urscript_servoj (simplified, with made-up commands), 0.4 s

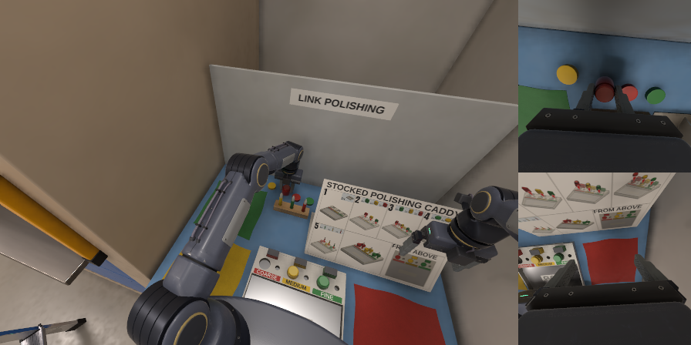R joints -18 10 -31 110 -17 58 -4, 384 -316 252, 1 0 -100, 0 -100 0, 110. L joints -9 80 -6 39 -16 64 15, 665 103 36, 0 0 -100, 0 -100 0, 37. Torso joints 592. Base. Camera 50 25 786, 65 22 -73, 32 -95 0
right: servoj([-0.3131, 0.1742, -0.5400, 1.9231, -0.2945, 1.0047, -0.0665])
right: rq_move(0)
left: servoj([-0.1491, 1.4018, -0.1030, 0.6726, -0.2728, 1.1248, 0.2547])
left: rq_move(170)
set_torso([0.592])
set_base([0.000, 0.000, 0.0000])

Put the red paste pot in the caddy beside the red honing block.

left: servoj([-0.1582, 1.3694, -0.1026, 0.6880, -0.2710, 1.1440, 0.2555])
left: rq_move(192)
